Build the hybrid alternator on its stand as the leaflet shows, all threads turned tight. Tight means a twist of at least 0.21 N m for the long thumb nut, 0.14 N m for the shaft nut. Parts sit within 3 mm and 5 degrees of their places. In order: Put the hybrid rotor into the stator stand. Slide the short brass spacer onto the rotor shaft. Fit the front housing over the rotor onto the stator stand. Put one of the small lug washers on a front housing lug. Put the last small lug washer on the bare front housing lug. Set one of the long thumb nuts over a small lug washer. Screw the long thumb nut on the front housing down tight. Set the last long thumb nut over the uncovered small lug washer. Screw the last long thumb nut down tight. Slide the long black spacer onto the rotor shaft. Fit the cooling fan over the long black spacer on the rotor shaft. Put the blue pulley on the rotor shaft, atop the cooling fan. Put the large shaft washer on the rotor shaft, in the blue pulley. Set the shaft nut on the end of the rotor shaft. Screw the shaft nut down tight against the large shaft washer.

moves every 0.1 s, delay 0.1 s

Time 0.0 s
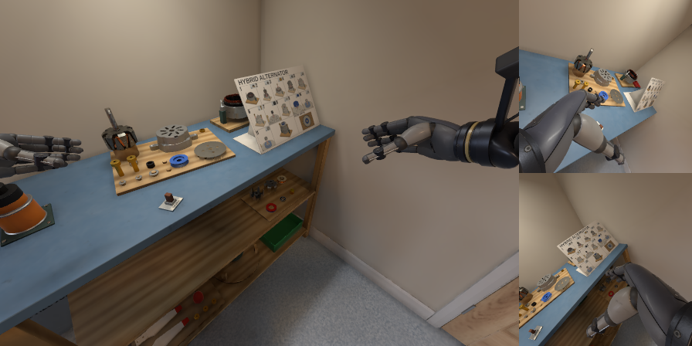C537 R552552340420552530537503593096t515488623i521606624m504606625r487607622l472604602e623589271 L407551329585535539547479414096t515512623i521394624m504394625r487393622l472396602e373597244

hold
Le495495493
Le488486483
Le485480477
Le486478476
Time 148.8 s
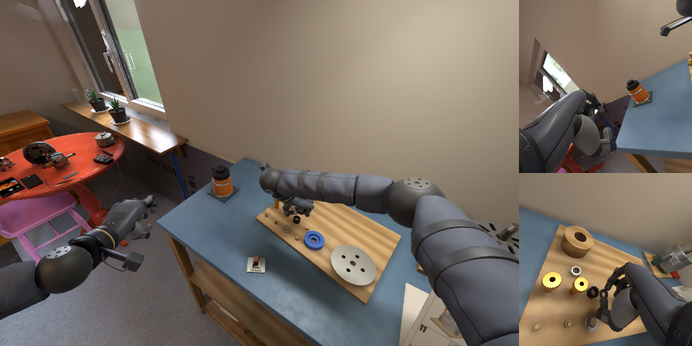C537 R531637371500600501592500539007t518531607i518561608m506544564r490542558l478541552e570571318 L424611341506582557492557418015t517475606i517432608m506456574r490460566l478461560e362569239

R545476491499492500500
R545477491500493500500
R546478490500494500500
R546477490500494499500
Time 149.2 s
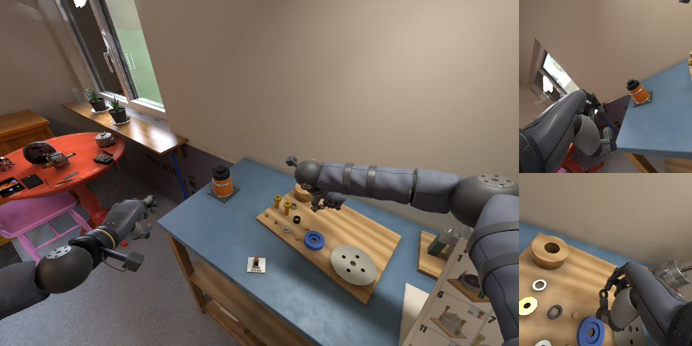C537 R552627367500600501587500549007t518531607i518561608m506545564r490542557l478541552e593563311 L424611341506582557492557418015t517475606i517432608m506456574r490460566l478461560e362569239

R546478489499494499500e539485472
R545479488499494500500e538485467
R545479487500495500500
R546479486500495500500
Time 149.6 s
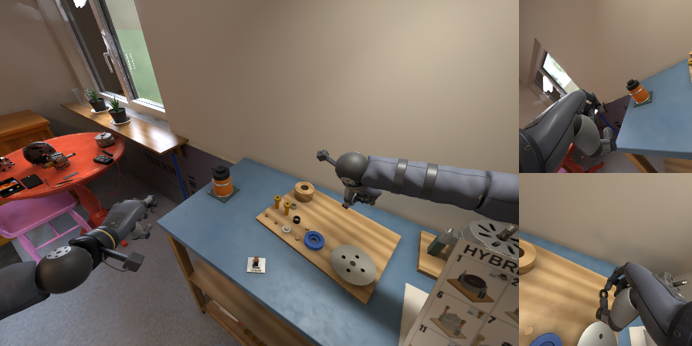C537 R572618363500600500582500557007t518531607i518561608m506545564r490542557l478541552e611557298 L424611341506582557492557418015t517475606i517432608m506456574r490460566l478461560e362569239

R546480486500495500500
R546481486500495500500
R546482485499496500500
R546482484500496500500
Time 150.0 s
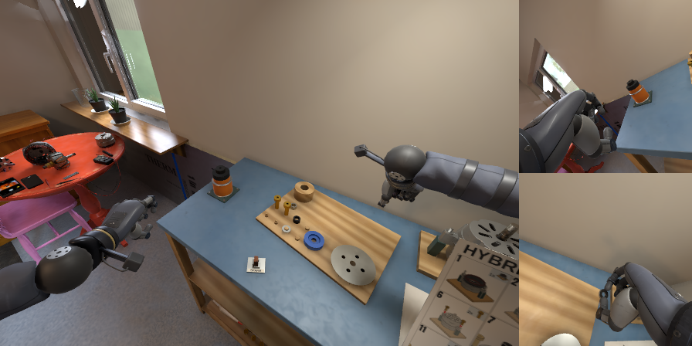C537 R593609357500600500577500563007t518531607i518561608m506545564r490542557l478541552e625555281 L424611341506582557492557418015t517475606i517432608m506456574r490460566l478461560e362569239

R546483484500495500500
R546484483500495500500
R546485482500496499500
R547487482500496499500
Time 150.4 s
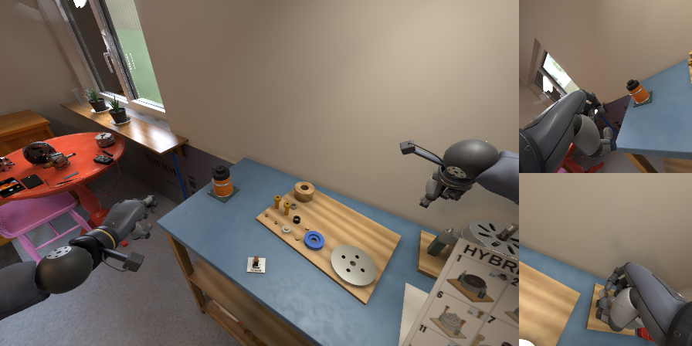C537 R614601349500600500573500569007t518531607i518561608m506545564r490542557l478541552e633556262 L424611341506582557492557418015t517475606i517432608m506456574r490460566l478461560e362569239

R547488482500496500500
R547489481500496500500
R547492479500495500500e502507468
R546494478500495500500e500509470
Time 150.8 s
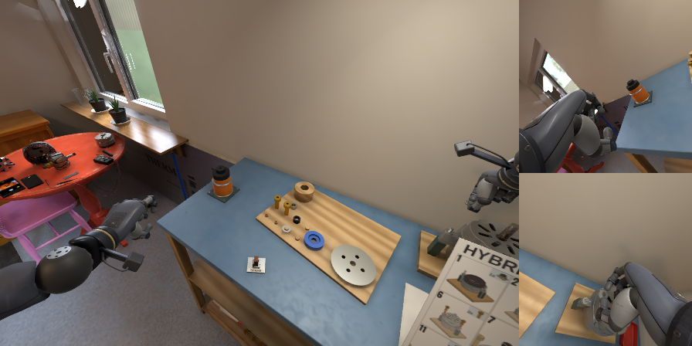C537 R635596341500600500568500573007t518531607i518561608m506545564r490542557l478541552e636558246 L424611341506582557492557418015t517475606i517432608m506456574r490460566l478461560e362569239

R546498477500496500500e500508472
R545502476500496500500e499506475
R544509475500495499500e498507476
R541514475500495499500e497508477
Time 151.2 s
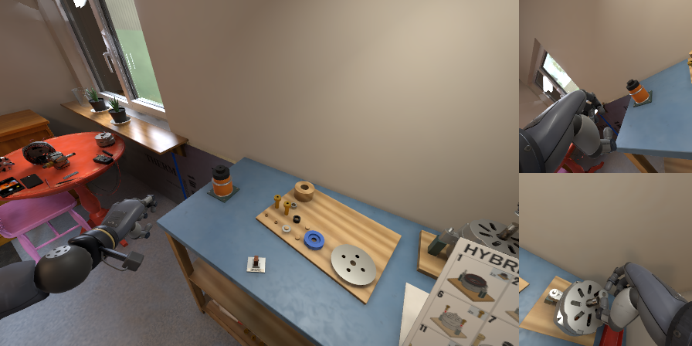C537 R656596331500600500563500578007t518531607i518561608m506545564r490542557l478541552e637561234 L424611341506582557492557418015t517475606i517432608m506456574r490460566l478461560e362569239

R536523474500496500500
R529530475500496500500
R519532480500497500500
R511527486500498500500
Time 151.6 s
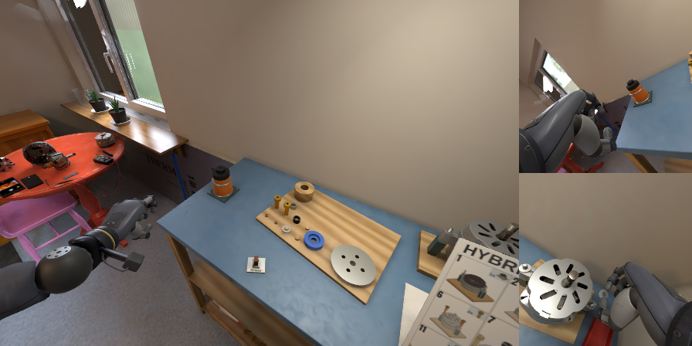C537 R670607320500600500557500582007t518531607i518561608m506545564r490542557l478541552e635564224 L424611341506582557492557418015t517475606i517432608m506456574r490460566l478461560e362569239

R505519491
R501512495
R500506498
hold
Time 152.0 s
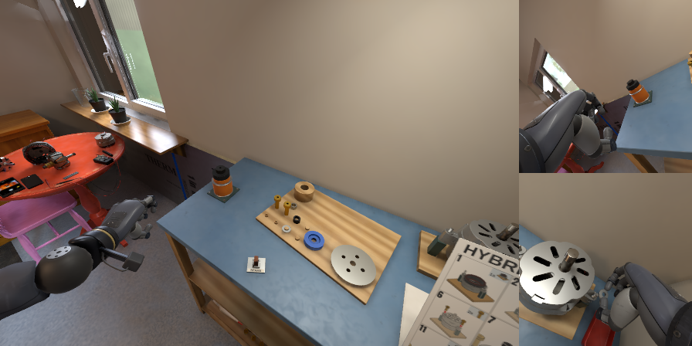C537 R673615317500600500556500583007t518531607i518561608m506545564r490542557l478541552e635564220 L424611341506582557492557418015t517475606i517432608m506456574r490460566l478461560e362569239

hold
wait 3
R499499501
hold
hold
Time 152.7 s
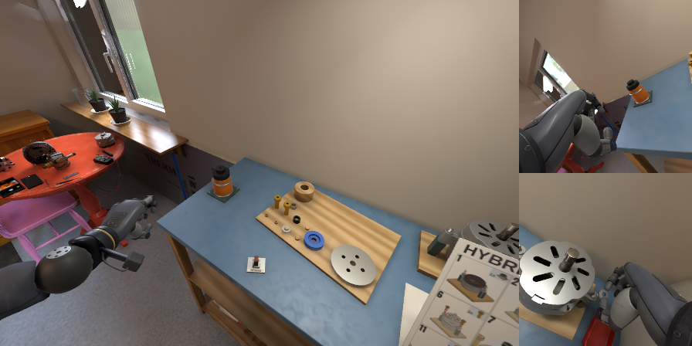C537 R672615317500600500556500583007t518531607i518561608m506545564r490542557l478541552e635564220 L424611341506582557492557418015t517475606i517432608m506456574r490460566l478461560e362569239

hold
R501507502
R502514503
R501514502e500503502
R500510502
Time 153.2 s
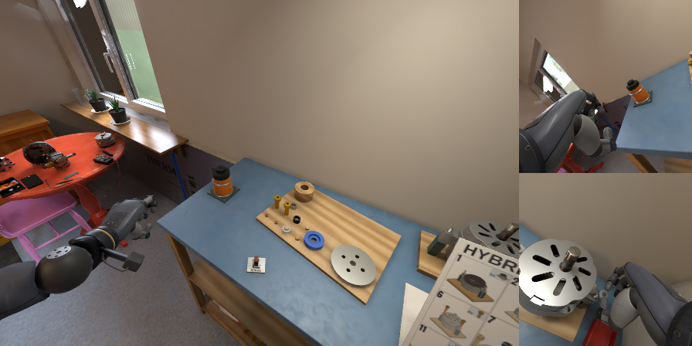C537 R673618318500600500556500583007t518531607i518561608m506545564r490542557l478541552e635564222 L424611341506582557492557418015t517475606i517432608m506456574r490460566l478461560e362569239

R500508501
R500507500
R500504499
hold
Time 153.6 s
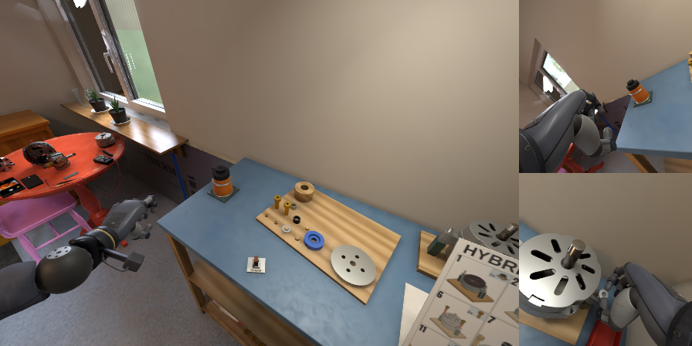C537 R673622319500600500556500583007t518531607i518561608m506545564r490542557l478541552e635565222 L424611341506582557492557418015t517475606i517432608m506456574r490460566l478461560e362569239

hold
R500497499
R500492499
R500489500
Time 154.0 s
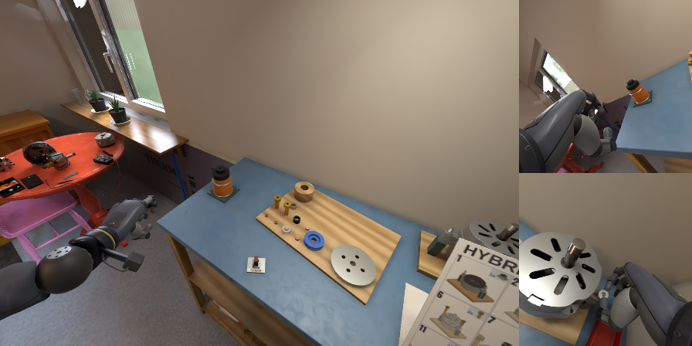C537 R673622318500600500556500583007t518531607i518561608m506545564r490542557l478541552e635565222 L424611341506582557492557418015t517475606i517432608m506456574r490460566l478461560e362569239

R500490500
R500494500500499500500
R500498500
hold
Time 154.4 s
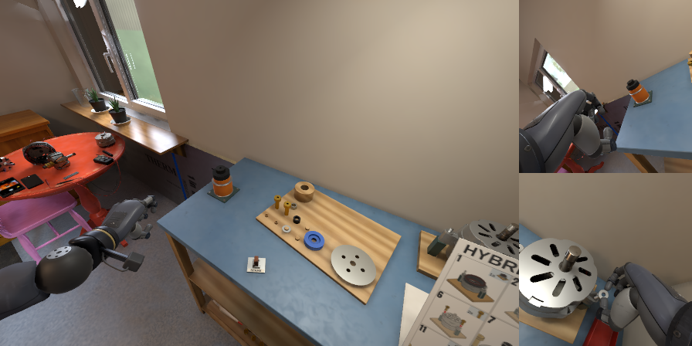C537 R673618318500600500556500583007t518531607i518561608m506545564r490542557l478541552e635565222 L424611341506582557492557418015t517475606i517432608m506456574r490460566l478461560e362569239

hold
R500503500503500506500
R501505499505500511500
R502506499504500508500
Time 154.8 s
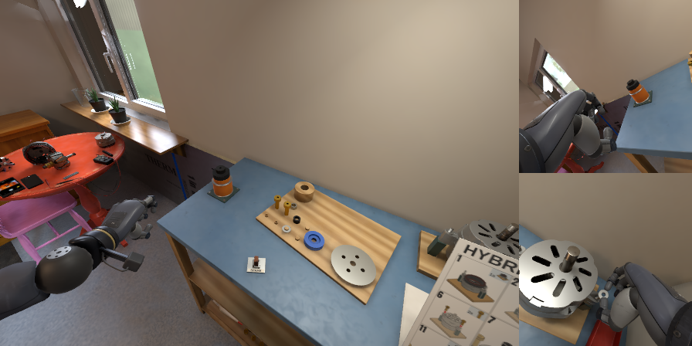C537 R673619318494600502556501583007t518531607i518561608m506545564r490542557l478541552e635565222 L424611341506582557492557418015t517475606i517432608m506456574r490460566l478461560e362569239

R501507500503500504500
R500507500
R500505500
R499503500
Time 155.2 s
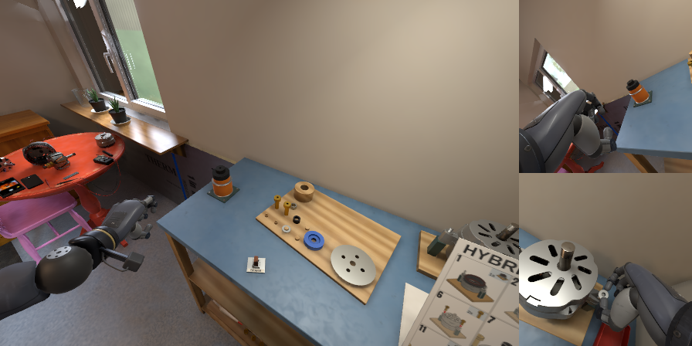C537 R673622318488599506555502583007t518531607i518561608m506545564r490542557l478541552e635566222 L424611341506582557492557418015t517475606i517432608m506456574r490460566l478461560e362569239

hold
hold
hold
hold
R500505499
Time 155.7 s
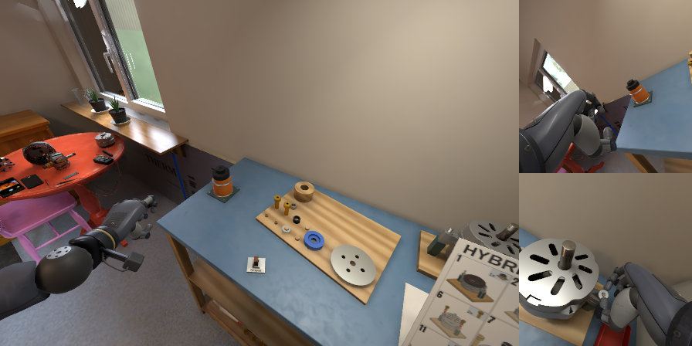C537 R673622318488599506555502583007t518531607i518561608m506545564r490542557l478541552e635566222 L424611341506582557492557418015t517475606i517432608m506456574r490460566l478461560e362569239

R500510499
R500508500e500503501
Re500504501
hold
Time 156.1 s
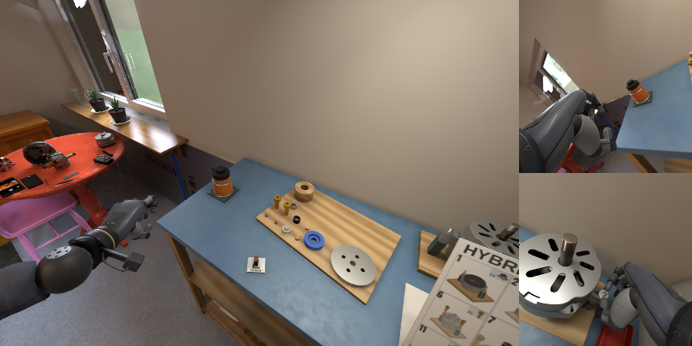C537 R673625318488599506555502583007t518531607i518561608m506545564r490542557l478541552e635566222 L424611341506582557492557418015t517475606i517432608m506456574r490460566l478461560e362569239

hold
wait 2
Rt500502499i500498499
Rt500501500i500499500
Rt500498500i500502500
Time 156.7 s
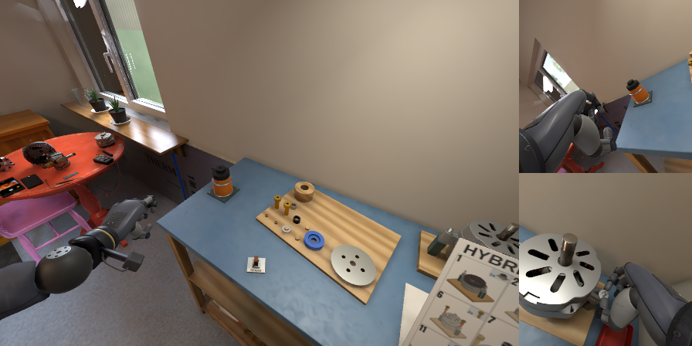C537 R673625318488599506555502583007t518531607i518561608m506545564r490542557l478541552e635567222 L424611341506582557492557418015t517475606i517432608m506456574r490460566l478461560e362569239

Rt500496501i500503500
Rt500495500i500506500
Rt500496500i499506500m500499505r500500502l501498503
Rm500500506r501497504
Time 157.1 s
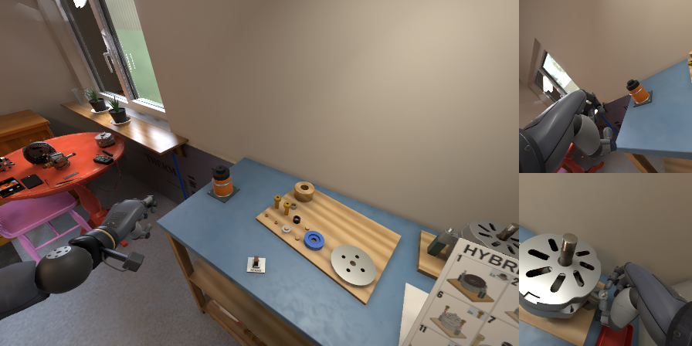C537 R673625318488599506555502583013t518527607i518565608m506545564r490542557l478541552e635567222 L424611341506582557492557418015t517475606i517432608m506456574r490460566l478461560e362569239

Rt499499499i499502499m500500506r500499506l500498506
Rm500500506
Rr500501503l500500503
Rr500500502l501500502
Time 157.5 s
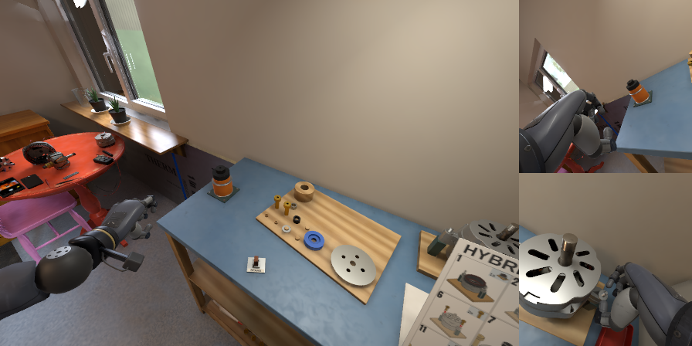C537 R673625318488599506555502583015t517526606i517568608m506544572r490540563l478539558e635567222 L424611341506582557492557418015t517475606i517432608m506456574r490460566l478461560e362569239

Rr500500502
R500495500m500500501
R500485500r500500501
R499479500
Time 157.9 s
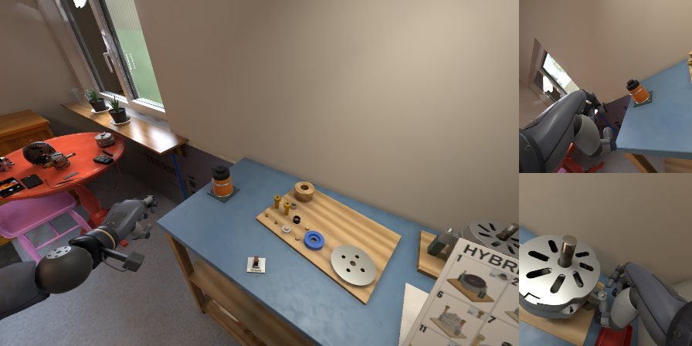C537 R673623318488599506555502583015t517526606i517568608m506544574r490541565l479539559e635567222 L424611341506582557492557418015t517475606i517432608m506456574r490460566l478461560e362569239

R499479500
R500485500
R500493500
hold
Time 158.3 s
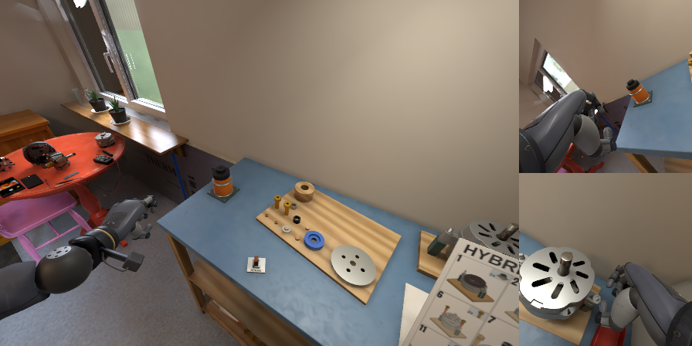C537 R673616318488599506555502583015t517526606i517568608m506544574r490540566l479539559e635566221 L424611341506582557492557418015t517475606i517432608m506456574r490460566l478461560e362569239

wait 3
Rt500499501i500501502
Rt501494509i500508511m499501511
Rt501481517i500523517m498514535
Rt500470516i504532514m499537547
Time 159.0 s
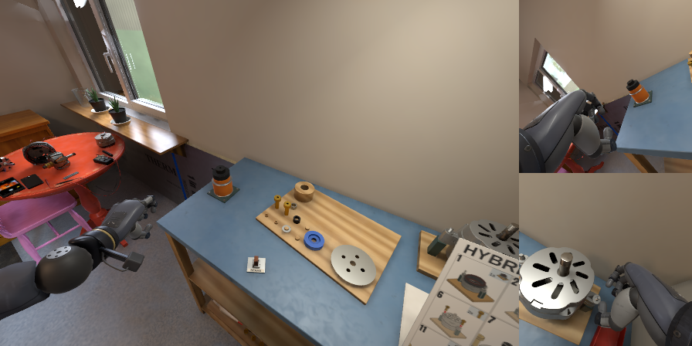C537 R673616318488599506555502583021t517523611i517573615m506543580r490540566l479539559e635566221 L424611341506582557492557418015t517475606i517432608m506456574r490460566l478461560e362569239

Rt500470508i506527505m501557538
Rt498479501i506514500m502545518
Rt498491499i504505499m501527502
Rt498496499m500512499
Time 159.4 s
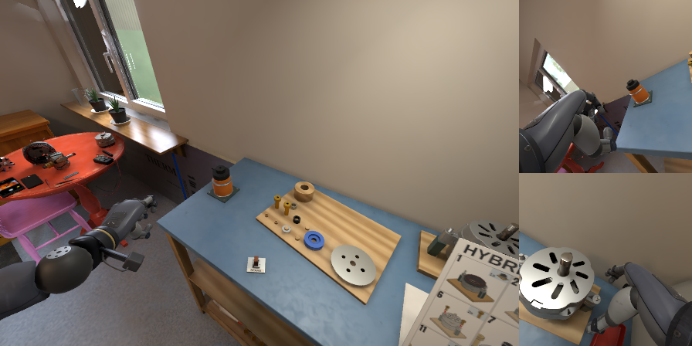C537 R673616318488599506555502583096t517490624i523605624m506597626r490540566l479539559e635566221 L424611341506582557492557418015t517475606i517432608m506456574r490460566l478461560e362569239

hold
R500497501t499511501i500490501m500491500
R499492504499498499500t500516501i500488501m500487500
R496485510500496498500t500515501i500487500m500487500
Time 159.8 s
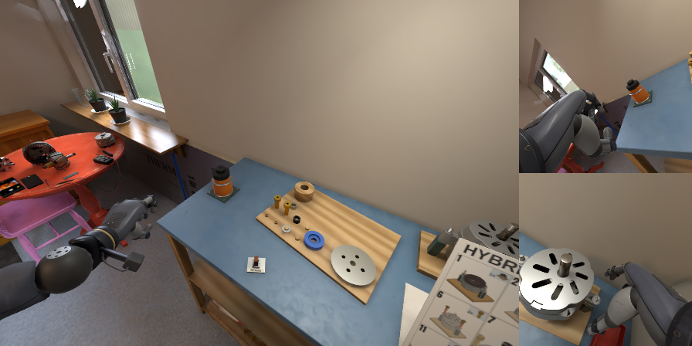C537 R673615319488599506555502583091t515494624i524600626m506600625r490540566l479539559e635566221 L424611341506582557492557418015t517475606i517432608m506456574r490460566l478461560e362569239

R490476517501496497500t500512500i500489500m500488500
R482472524501496496500t500513500i500488500m500488500
R474473529501496496500t500514500i500487500m500488500
R467477532502496496500i500488500m500489500e503497519
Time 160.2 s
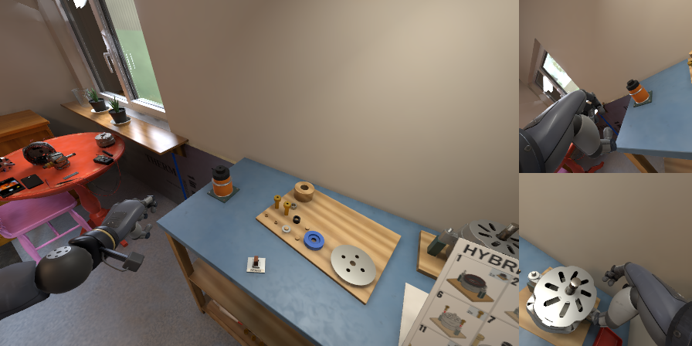C537 R667604327493600506550498587058t515511624i524585625m506584625r490540566l479539559e636564226 L424611341506582557492557418015t517475606i517432608m506456574r490460566l478461560e362569239

R462483532503496496500t500503500i500499500m500499500e502498517
R460489531503497497500t500499500i500498500m500498500e502495519
R457494531503497498500t503501500i500499500e501495521
R456499530502498498500t501505499i500495499m500496499r500500499l500501499
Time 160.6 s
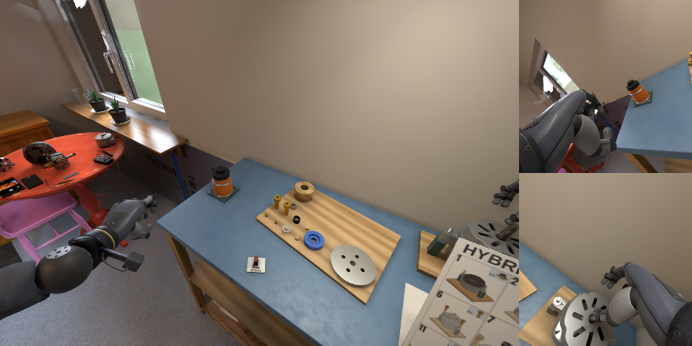C537 R650598341498599510545492589048t515516624i524578625m506578625r490540566l479539559e637562234 L424611341506582557492557418015t517475606i517432608m506456574r490460566l478461560e362569239

R455501529502498498500t501507499i500495499m500496499r500500497l500500497
R455505527501498498500t500501500i500499500m501500500r500500501l500500501
R454506526501498499500t500503500i500499500m500499500r500500501l500500501
R454507525501498499500t500498501i500501501m500500501r500500502
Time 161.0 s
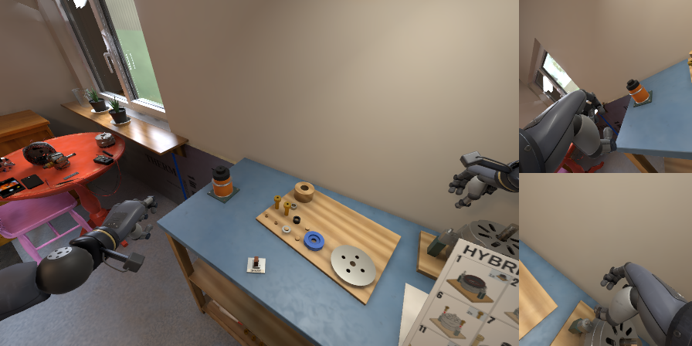C537 R630599354501599512542489590039t515521624i524574625m506575625r490540565l479539558e637559245 L424612341506582557492557418015t517475606i517432608m506456574r490460566l478461560e362569239

R454509524
R454510524501499499500
R454510523500499499500t500499500
R454511522500498499500
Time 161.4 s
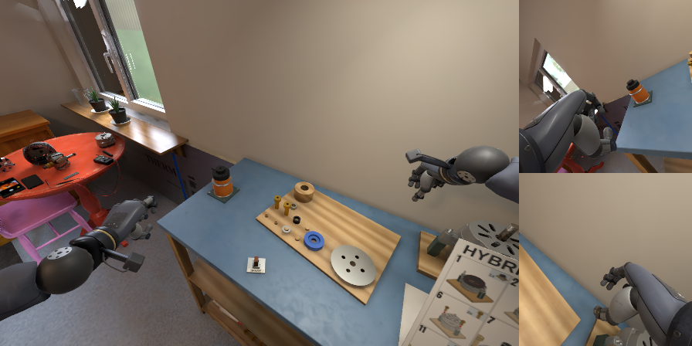C537 R609603364502599513540487591041t515519625i524575626m506575625r490540566l478539559e634556260 L424612341506582557492557418015t517475606i517432608m506456574r490460566l478461560e362569239

R454512522
R454513521500499500500
R454513521499499500500e479496539
R454513520499499500500e476496539
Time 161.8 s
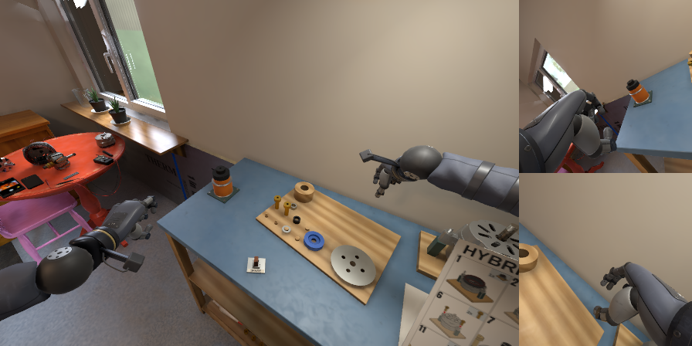C537 R588609374502599513538488592041t515519624i524575626m506575625r490540566l478539559e627555277 L424612341506582557492557418015t517475606i517432608m506456574r490460566l478461560e362569239

R453513519499499500500e474499537
R453515518498499500500
R453515518498499500500
R453515517499499500500
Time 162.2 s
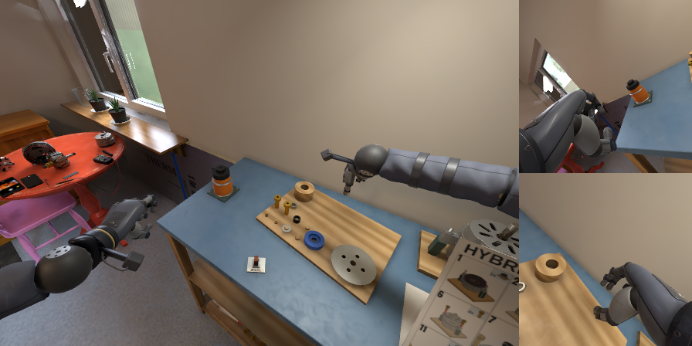C537 R568614382502599510536490593041t515519624i524575626m506575625r490540566l478539559e615554294 L424611341506582557492557418015t517475606i517432608m506456574r490460566l478461560e362569239

R452515516498499500500e465506530
R452515515498499501500e462505528
R452515514498499501500e460506526
R451515512498499500500e458508523
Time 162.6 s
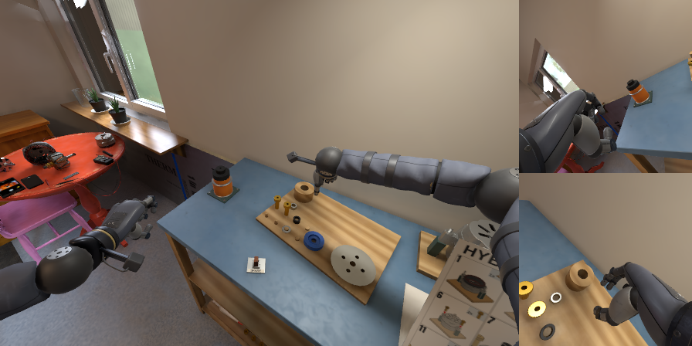C537 R546622388501600507535493593041t515519624i524575626m506575625r490540566l478539559e598557308 L424611341506582557492557418015t517475606i517432608m506456574r490460566l478461560e362569239

R451513511497499500500e458509519
R452512508497499501500e457509517
R455511504497499501500e460508513
R463508501498499501500e469506508
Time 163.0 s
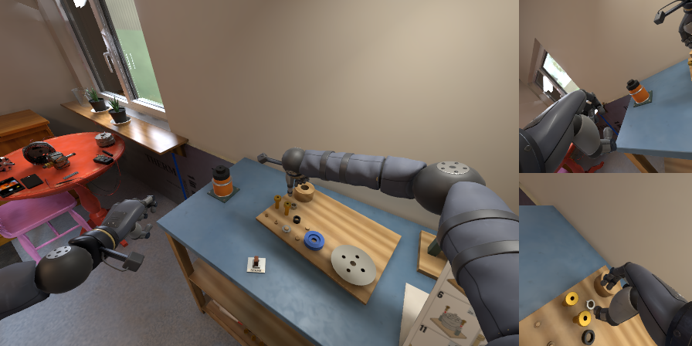C537 R524628392501600502534498594041t515519624i524575626m506575625r490540566l478539559e579561317 L424611341506582557492557418015t517475606i517432608m506456574r490460566l478461560e362569239

R475504499
R486501499500500500500
hold
hold
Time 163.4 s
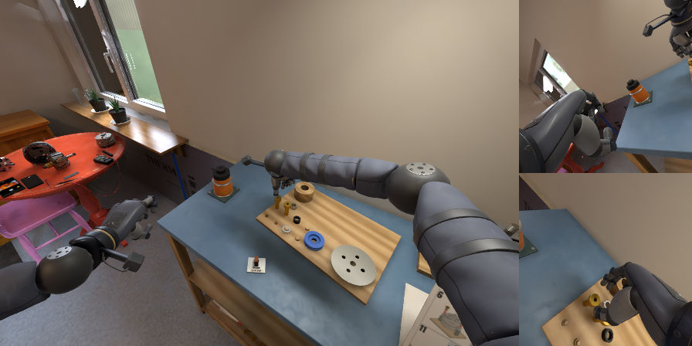C537 R514630392501600500533500594041t515519624i524575626m506575625r490540566l478539559e569563319 L424611341506582557492557418015t517475606i517432608m506456574r490460566l478461560e362569239

hold
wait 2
R500500499
hold
hold
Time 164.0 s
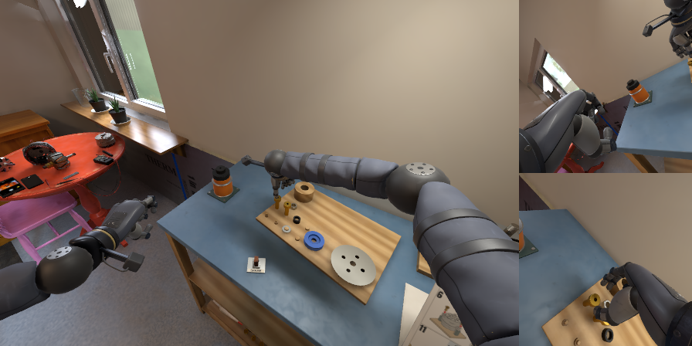C537 R514630392500600500533500594041t515519624i524575626m506575625r490540566l478539559e569563319 L424611341506582557492557418015t517475606i517432608m506456574r490460566l478461560e362569239

R500509498499499500500
R500517497499498501500
R500520498
R500517499
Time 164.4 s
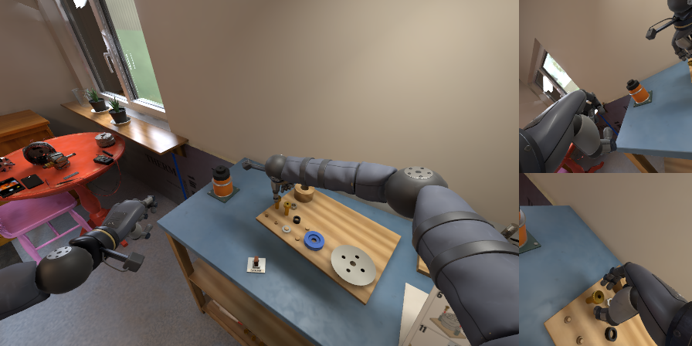C537 R514635391500600499532501595041t515519624i524575626m506575625r490540566l478539559e569565319 L424611341506582557492557418015t517475606i517432608m506456574r490460566l478461560e362569239

R500510499
hold
R500500500
hold
Rt500504500i500495500m500496500
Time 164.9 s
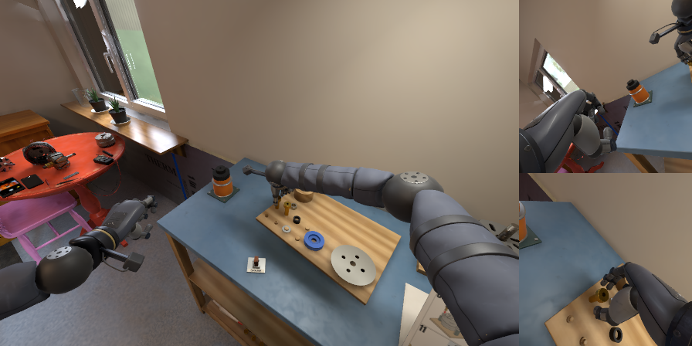C537 R514638391500600499531501595041t515519624i524575626m506575625r490540566l478539559e568568319 L424611341506582557492557418015t517475606i517432608m506456574r490460566l478461560e362569239

Rt500505500i500494500m500495500
Rt500505500i500494500m500495500
Rt500505500i500494500m500495500
Rt500504500i500494500m500495500
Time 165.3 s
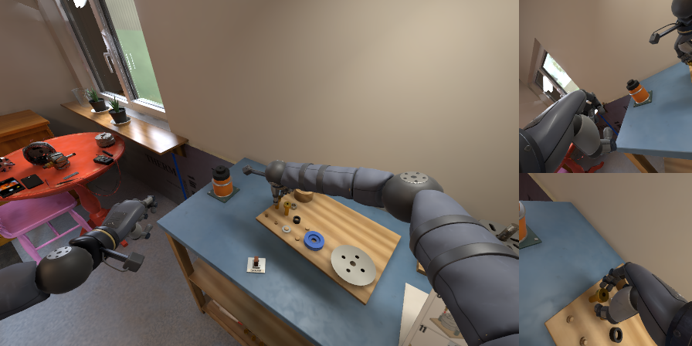C537 R514638391500600499531501595031t515524624i524569626m506570625r490540566l478539559e568568319 L424611341506582557492557418015t517475606i517432608m506456574r490460566l478461560e362569239

Rt500504500i500494500m500495500
Rt500505500i500494500m500495500
Rt499500500i500499500m500495500
Rm500495500
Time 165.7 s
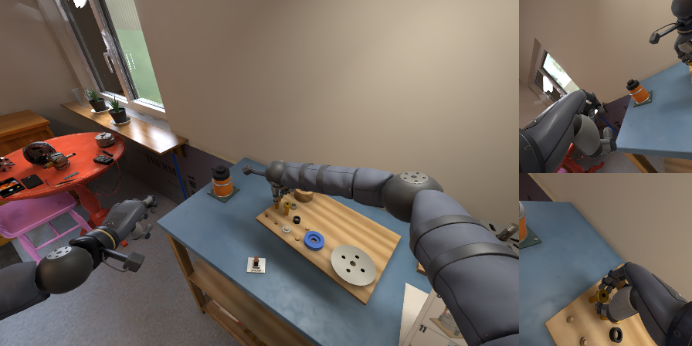C537 R514638391499600500531501595023t515526625i524564626m506564626r490540566l478539559e568568319 L424611341506582557492557418015t517475606i517432608m506456574r490460566l478461560e362569239

Rt500507498i499494498m500498499
Rt502516496i499491498m500496498r500500498l500500498
Rt502519495i499490497m500495497r500500497l501500497
Rm500494497
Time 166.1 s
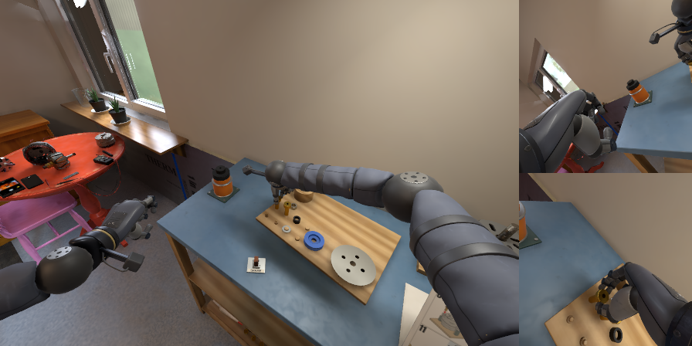C537 R514638391500600499531501595021t515527624i524563626m506563625r490540565l478539558e568568319 L424611341506582557492557418015t517475606i517432608m506456574r490460566l478461560e362569239

Ri498490497m500493497r500500497l501501497
Rr500500497
Rl500500498
Rr500500497l500500498
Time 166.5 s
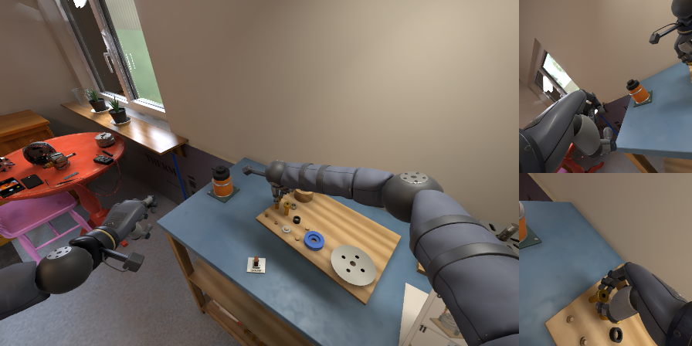C537 R514638391499600499531501595020t515528624i525563626m506563625r490540561l479540555e568568319 L424611341506582557492557418015t517475606i517432608m506456574r490460566l478461560e362569239

R500498500
R500492500t503516496r500501497l500501498
R500486500
R500482499e501488502
R499479498t503518495i498489497r499501498l500501499
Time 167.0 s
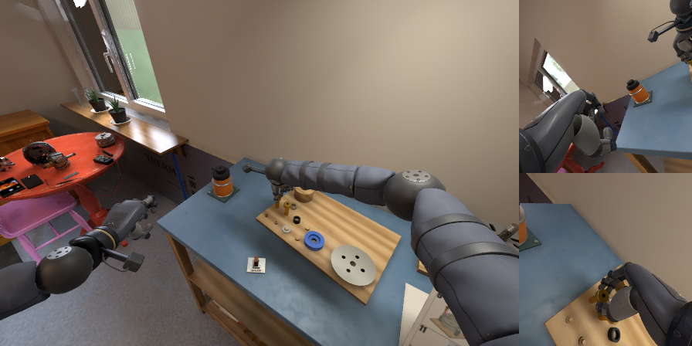C537 R514636391500600499532501595020t515528624i525563626m506562625r490541558l479541552e569566319 L424611341506582557492557418015t517475606i517432608m506456574r490460566l478461560e362569239

R498473494t503520494i497488496m499492497
R498466489t503522493i497487495m499491496l500501499
R507461484t503523493r500502499
R518460479500499500500e529477492
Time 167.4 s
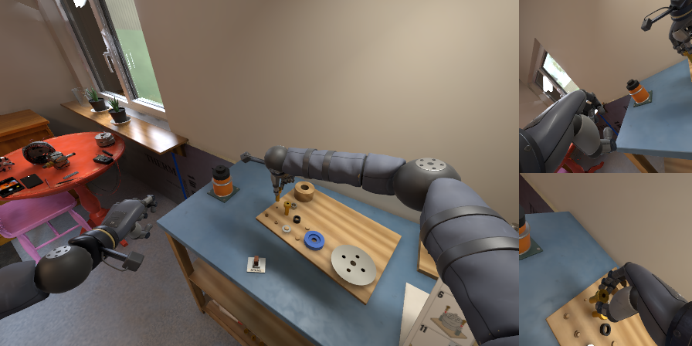C537 R514623388499600500532501595020t515528624i524563626m506562625r490542556l478542551e572559319 L424611341506582557492557418015t517475606i517432608m506456574r490460566l478461560e362569239

R527463476i498487496e535477488
R532467475499499500500e538481484
R536472476499499500500e540484480
R538474477499498500500
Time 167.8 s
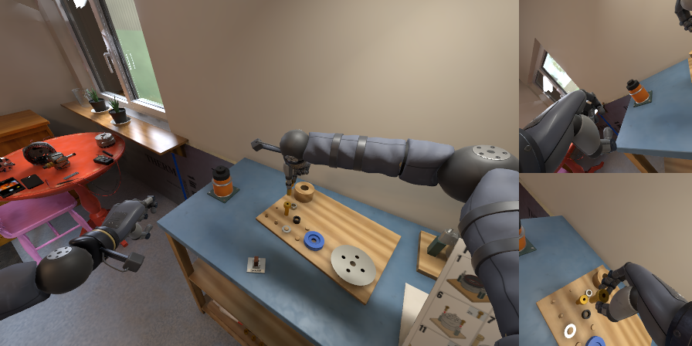C537 R524607379500600500530500595019t515528624i524563626m505562625r490543556l478542551e587550314 L424611341506582557492557418015t517475606i517432608m506456574r490460566l478461560e362569239

R540477476
R542479476500499500500
R543480477500498500500
R543482477
